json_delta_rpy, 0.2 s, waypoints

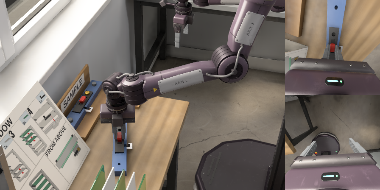R 412 -163 111, 0 0 -100, 0 -100 0, 110. L 451 414 48, 0 0 -100, -92 -38 0, 15. Base. Camera -11 1339 1027, 29 -73 -62, -93 -36 -2

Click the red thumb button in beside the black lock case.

{"right": {"position": {"x": 0.1, "y": 0.1, "z": -0.1}, "rotation": {"roll": 0.1, "pitch": 0.0, "yaw": 0.0}}, "left": {"position": {"x": -0.3, "y": -0.1, "z": -4.9}, "grip": 0.00}}
